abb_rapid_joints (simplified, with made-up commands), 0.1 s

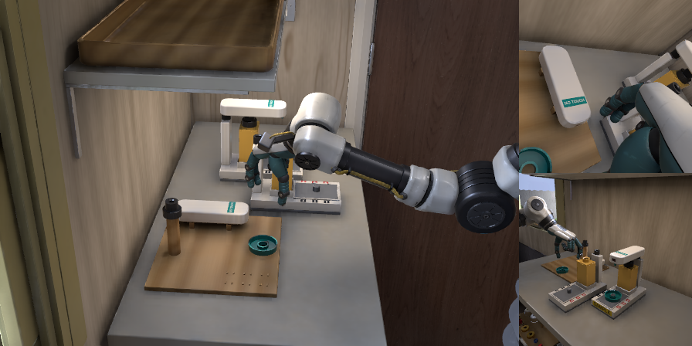R joints 24 14 87 -15 -81 43, 539 -402 109, 3 -4 -100, 68 -73 5, 70, tips 15 5 124, 24 89 125, 6 89 125, -10 40 66, -21 39 59. Torso joints 437. Base. Camera 490 676 715, 5 -88 -47, -100 -7 2
MoveAbsJ [23.5,13.5,86.5,-15.2,-81.0,43.3], v10, fine, tool0;
g_MoveTo 69.5;
Set_thumb [14.7,4.5,124.0];
Set_index [24.2,88.9,125.4];
Set_middle [6.1,89.2,124.9];
Set_ring [-10.1,39.7,65.6];
Set_little [-21.2,38.8,59.4];
Set_torso [436.7];
Set_base [0.0,0.0,0.0];

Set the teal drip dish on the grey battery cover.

MoveAbsJ [21.2,10.7,87.3,-10.8,-76.5,33.9], v300, fine, tool0;
g_MoveTo 69.2;
Set_thumb [14.8,4.1,124.0];
Set_index [24.2,89.1,125.4];
Set_middle [6.9,89.3,124.9];
Set_ring [-10.2,39.8,65.8];
Set_little [-20.9,38.8,59.4];
